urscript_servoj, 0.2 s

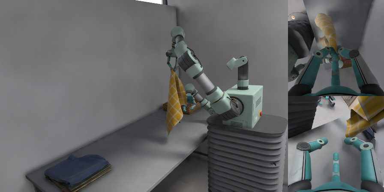R joints 52 19 -18 97 -124 133 170, 445 -52 979, -31 82 -47, 90 41 12, 50, tips 0 -33 147, 28 17 147, -28 16 147. L joints 148 22 -101 67 -106 141 22, 441 138 1316, 23 -5 -97, 87 45 18, 0, tips 0 7 148, 4 -8 147, -5 -5 147. Torso joints 268. Base. Camera -322 1380 1492, 63 -74 -24, -77 -63 -8
servoj([0.9003, 0.3357, -0.3106, 1.6963, -2.1568, 2.3258, 2.9737]) # right
rq_move(165) # right
set_thumb([0.000, -0.033, 0.147]) # right
set_index([0.028, 0.017, 0.147]) # right
set_middle([-0.028, 0.016, 0.147]) # right
servoj([2.5886, 0.3789, -1.7560, 1.1728, -1.8445, 2.4539, 0.3845]) # left
rq_move(255) # left
set_thumb([0.000, 0.007, 0.148]) # left
set_index([0.004, -0.008, 0.147]) # left
set_middle([-0.005, -0.005, 0.147]) # left
set_torso([0.268])
set_base([0.000, 0.000, 0.0000])

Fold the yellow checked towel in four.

servoj([0.8847, 0.3252, -0.2954, 1.6583, -2.1530, 2.3184, 2.9904]) # right
set_index([0.029, 0.017, 0.147]) # right
set_middle([-0.029, 0.017, 0.147]) # right
servoj([2.6019, 0.3774, -1.7716, 1.1836, -1.8331, 2.4670, 0.3073]) # left
rq_move(157) # left
set_thumb([0.000, -0.029, 0.119]) # left
set_index([-0.033, 0.019, 0.104]) # left
set_middle([0.033, 0.019, 0.104]) # left
set_base([0.000, 0.000, -0.0001])
